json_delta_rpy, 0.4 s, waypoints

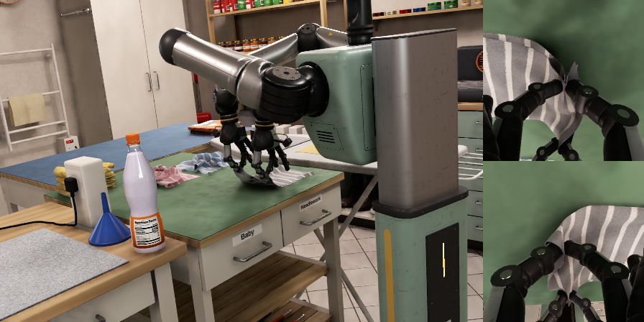R 524 111 926, -11 -4 -99, 25 -97 1, 0, tips 0 -9 145, 23 86 142, 0 6 146, -23 78 145. L 417 83 917, 13 2 -99, -25 97 -1, 1, tips 0 11 145, 23 -85 142, 0 -8 146, -23 -84 142. Base. Camera -897 942 1347, 84 -50 -24, -53 -84 -10

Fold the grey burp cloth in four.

{"right": {"position": {"x": 6.6, "y": -22.3, "z": 31.6}, "rotation": {"roll": -1.6, "pitch": 0.0, "yaw": -1.2}, "thumb": {"thumb_x": 0.0, "thumb_y": 11.8, "thumb_z": -5.3}, "index": {"index_x": 0.0, "index_y": 0.1, "index_z": 0.0}, "middle": {"middle_x": 0.0, "middle_y": -17.5, "middle_z": -7.8}, "ring": {"ring_x": 0.0, "ring_y": 0.2, "ring_z": -0.3}}, "left": {"position": {"x": 1.7, "y": -16.9, "z": 24.0}, "rotation": {"roll": -0.4, "pitch": -1.2, "yaw": -1.6}, "grip": 0.00, "thumb": {"thumb_x": 0.0, "thumb_y": -5.9, "thumb_z": -2.3}, "index": {"index_x": 0.0, "index_y": 0.1, "index_z": 0.1}, "middle": {"middle_x": 0.0, "middle_y": 6.5, "middle_z": -2.4}, "ring": {"ring_x": 0.0, "ring_y": 0.9, "ring_z": 0.4}}, "base": {"forward": 0.0, "left": -0.1, "turn_left": 0.0}}
